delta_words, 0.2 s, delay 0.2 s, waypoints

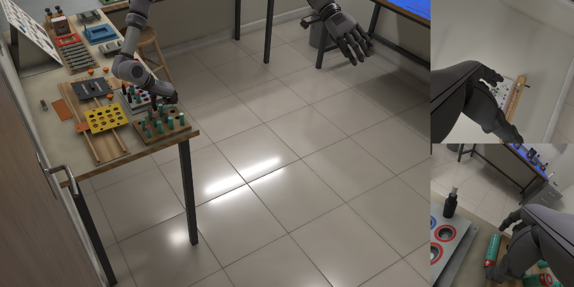R -215 944 1224, 1 100 1, 92 -1 39, 48, tips 15 3 124, 24 89 126, 5 44 74, -11 40 66, -27 37 60. L 403 640 1052, 53 78 -34, 3 39 92, 96, tips 15 12 123, 26 -105 124, 5 -106 125, -16 -106 122, -40 -102 103. Base. Camera 1778, -1 69 73, 100 2 0

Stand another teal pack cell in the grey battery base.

R down 16 tipaway 0 open 1t500500500i500501500m500500499r500500499l500500499 L right 0 tipaway 0 B500500500
